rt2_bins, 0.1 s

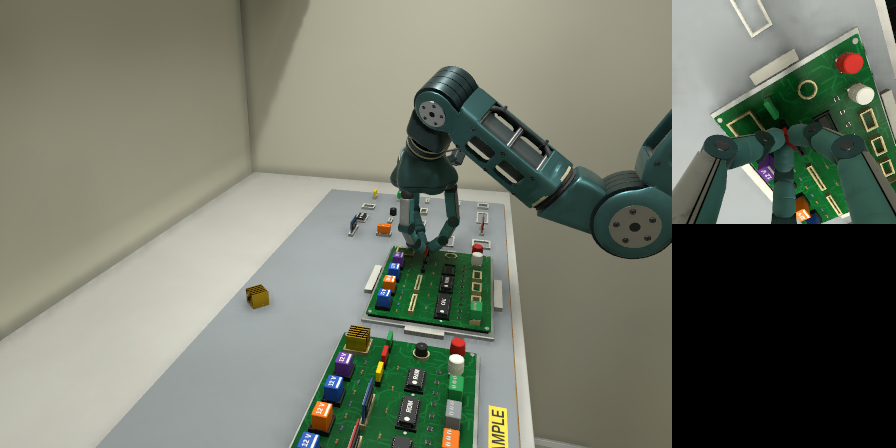R 431 -200 55, -6 1 -100, -26 97 3, 3, tips 0 -8 151, 11 6 153, -7 4 151. Base. Camera 560 524 388, 1 -92 -38, -100 -1 0

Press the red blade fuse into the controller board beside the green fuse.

0 128 128 127 128 128 128 255 128 128 128 128 128 128 128 128 128 128 128 128
